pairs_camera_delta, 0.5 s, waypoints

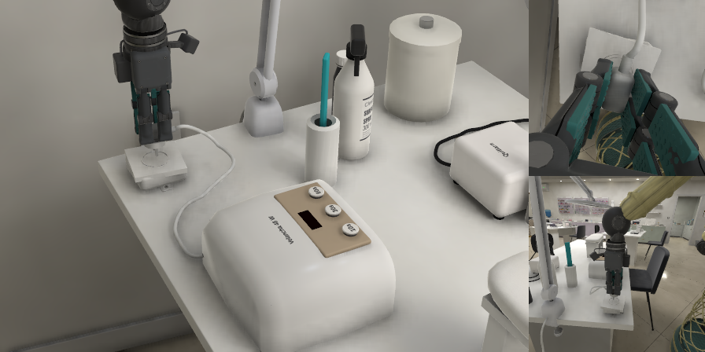R -174 -78 1354, -1 81 59, 32 56 -77, 21. Camera 824, 0 -81 -59

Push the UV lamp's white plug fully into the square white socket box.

position x=-2 y=+13 z=+9 rotation rx=+0.0 ry=-0.1 rz=-0.1 grip=-21
